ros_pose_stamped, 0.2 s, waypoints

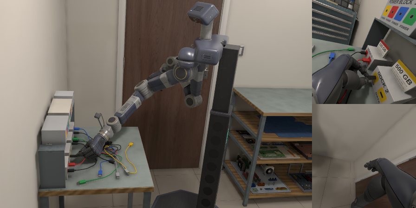R 388 -280 134, 0 0 -100, 100 0 0, 96, tips 15 -12 123, 21 106 124, 4 106 125, -13 107 122, -28 104 102. L 474 594 38, 71 46 -54, 54 -84 0, 0, tips 13 -41 124, 20 -53 125, 7 -45 62, -10 -42 56, -22 -42 51. Base. Camera -223 1760 834, 26 -90 -36, -95 -30 8
right_pose: {position: {x: 0.3884, y: -0.2804, z: 0.1339}, orientation: {x: -0.707, y: -0.707, z: -0.002, w: 0.000}}
right_gripper: {position: 0.0960}
right_thumb: {thumb_x: 0.0149, thumb_y: -0.0120, thumb_z: 0.1231}
right_index: {index_x: 0.0211, index_y: 0.1057, index_z: 0.1242}
right_middle: {middle_x: 0.0040, middle_y: 0.1063, middle_z: 0.1253}
right_ring: {ring_x: -0.0125, ring_y: 0.1067, ring_z: 0.1216}
right_little: {little_x: -0.0282, little_y: 0.1044, little_z: 0.1022}
left_pose: {position: {x: 0.4737, y: 0.5938, z: 0.0382}, orientation: {x: -0.840, y: -0.249, z: -0.463, w: 0.136}}
left_gripper: {position: 0.0000}
left_thumb: {thumb_x: 0.0129, thumb_y: -0.0409, thumb_z: 0.1244}
left_index: {index_x: 0.0198, index_y: -0.0527, index_z: 0.1253}
left_middle: {middle_x: 0.0067, middle_y: -0.0451, middle_z: 0.0625}
left_ring: {ring_x: -0.0101, ring_y: -0.0415, ring_z: 0.0564}
left_little: {little_x: -0.0217, little_y: -0.0416, little_z: 0.0508}
base: {forward: 0.0000, left: 0.0000, turn_left: 0.000}

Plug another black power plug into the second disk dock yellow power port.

right_pose: {position: {x: 0.3895, y: -0.2799, z: 0.1334}, orientation: {x: -0.707, y: -0.707, z: -0.001, w: 0.001}}
left_pose: {position: {x: 0.4843, y: 0.5923, z: 0.0352}, orientation: {x: -0.842, y: -0.242, z: -0.464, w: 0.130}}
left_thumb: {thumb_x: 0.0166, thumb_y: -0.0593, thumb_z: 0.1172}
left_index: {index_x: 0.0189, index_y: -0.0375, index_z: 0.1182}
left_middle: {middle_x: 0.0068, middle_y: -0.0451, middle_z: 0.0628}
left_ring: {ring_x: -0.0101, ring_y: -0.0425, ring_z: 0.0560}
left_little: {little_x: -0.0214, little_y: -0.0417, little_z: 0.0505}
base: {forward: 0.0001, left: 0.0000, turn_left: 0.000}
